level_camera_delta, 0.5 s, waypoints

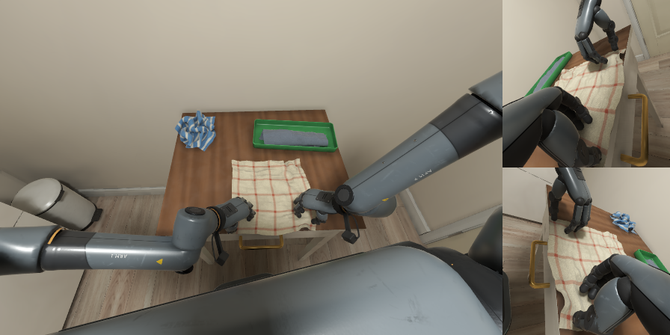R 175 611 222, 0 100 -8, -80 5 60, 29, tips 17 24 124, 26 70 125, 6 70 125, -15 70 121. L -32 620 207, 4 100 5, -72 7 -69, 37, tips 17 -19 124, 26 -73 125, 6 -73 125, -15 -73 121. Base. Head -13 56. Camera 1439, 0 83 55, 100 0 0

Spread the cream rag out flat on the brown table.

R500492502500500500507t500497500i500503500m500503500r500503500 L499480505499493500500t500499500i500500500m500500500r500500500 B500500500
